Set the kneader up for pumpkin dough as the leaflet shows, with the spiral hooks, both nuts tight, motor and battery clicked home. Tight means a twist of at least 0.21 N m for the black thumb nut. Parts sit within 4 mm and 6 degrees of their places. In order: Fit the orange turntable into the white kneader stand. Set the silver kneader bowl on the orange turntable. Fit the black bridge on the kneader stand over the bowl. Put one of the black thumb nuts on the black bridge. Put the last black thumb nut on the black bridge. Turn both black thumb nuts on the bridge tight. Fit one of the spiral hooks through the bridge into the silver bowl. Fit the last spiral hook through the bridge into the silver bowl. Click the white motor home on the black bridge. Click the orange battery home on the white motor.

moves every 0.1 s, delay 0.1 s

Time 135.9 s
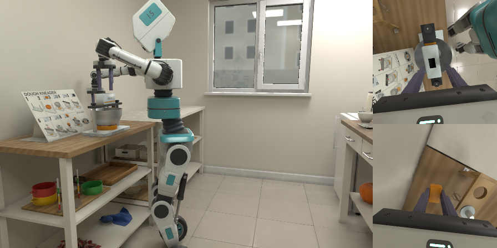C509 R325559796500600500600500501035e399485794 L376518682499600500595501470068e398464613

R509441480500486499500 L514500444e514500447
R511445475500482500500 L515500443
R516457466500474500500 L515500443
R521470456500467500500 L515501443
R523480451500464499500 L515501445
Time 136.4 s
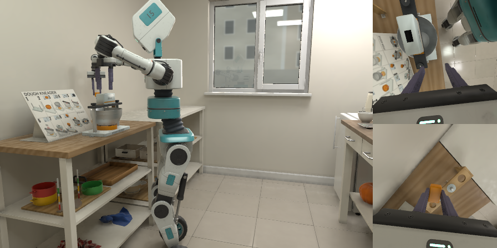C509 R332531782499600500593501538035e405473795 L383517652499600500595501470068e407465585

R523485451499463499500 L514501448
R522487450499463499500e502491497 L511501460
R522487450499463499500e499489494 L507501474
R522487450499463500500e497490492 L503500488499500499500
R523488450499463500500
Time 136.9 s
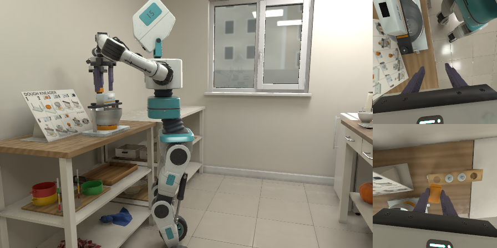C509 R344523754500600500546500589035e407468794 L389518631499600500595501470068e420471565

R523487450500463499500 L500500500
R522487450500463499500
R522487450499463499500
R523487450499463500500e490487479
R523487451500463500500e489486476
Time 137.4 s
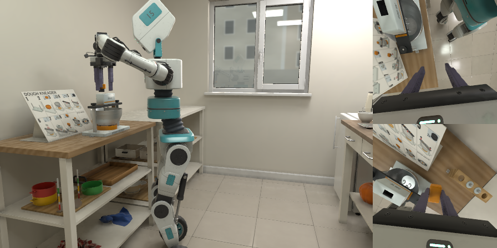C509 R356516727500600500477500597035e402463786 L389518630500600500595500470068e420471565

R522488451500463500500e487489473
R522492450499464499500e486492471
R522497451499464499500e486493469
R521501453500465500500
R520503457500468500500
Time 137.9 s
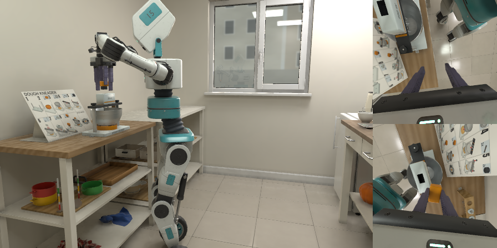C509 R368511700500600500419500559035e395456771 L389518630500600500595500470068e420471565

R515504468499476499500
R509502480499485499500
R504501491499493500500
hold
hold
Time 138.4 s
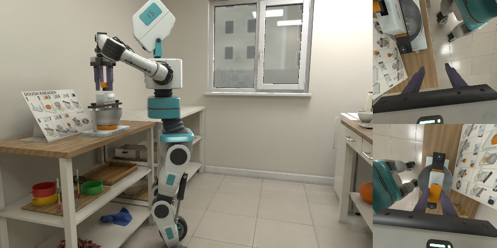C509 R374513687500600500405500530035e391456760 L389518630500600500595500470068e420471565

hold
R499502500
R499505501
R500507501
R500506501
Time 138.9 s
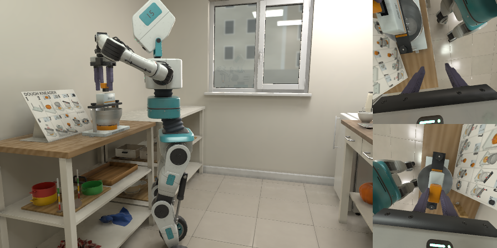C509 R374514687500600500405500530035e390457760 L389518630500600500595500470068e420471565

R500506500
R500506500
R500508500
R500510500
R500513501
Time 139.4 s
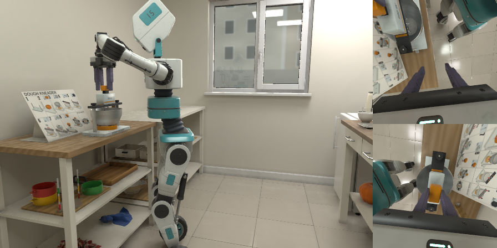C509 R374518687500600499405500530035e390458761 L389518630500600500595500470068e420471565

R500512501
R500508501
hold
hold
R500509501
R500512501 L499500500
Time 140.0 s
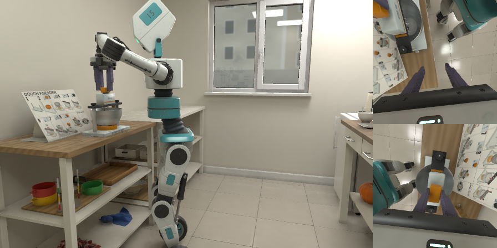C509 R374521687499600499405500531035e389460761 L389518630500600500595500470068e420471565

R500515501
R500515502
R500518502e499504500
R500520502
R500521502
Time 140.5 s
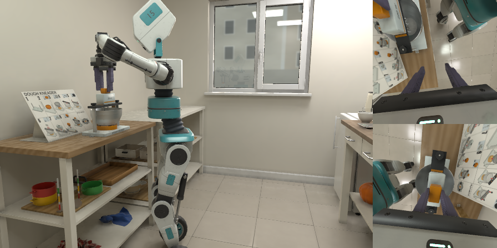C509 R374522687499600499405499531035e389460761 L389518630500600500595500470068e420471565

hold
R500521502501499499500
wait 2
R500515502
R500509502
R501503502
R501498502
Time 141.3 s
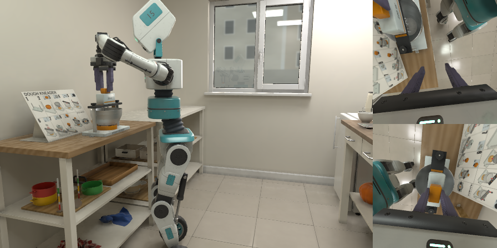C509 R374522687500600499405500531035e389460761 L389518630500600500595500470068e420471565

R501497502
hold
hold
hold
R501497502501500500513
hold
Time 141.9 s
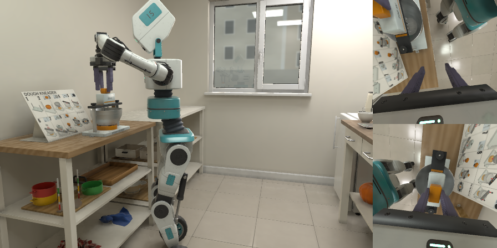C509 R374522687500600499405500530035e389460761 L389518630500600500595500470068e420471565

hold
hold
R499498499
R499489499 L500501499
R499478501
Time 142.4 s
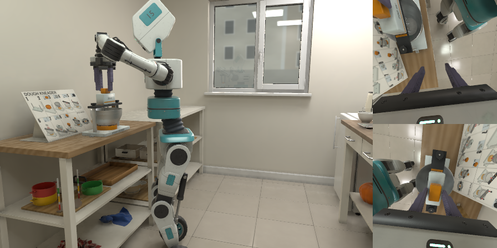C509 R374520688500600500405500530048e389459761 L389518630500600500595500470068e420471565

R491473510
R481474522
R468483536 L499500501
R459494545e504509524
R456500549e504510523
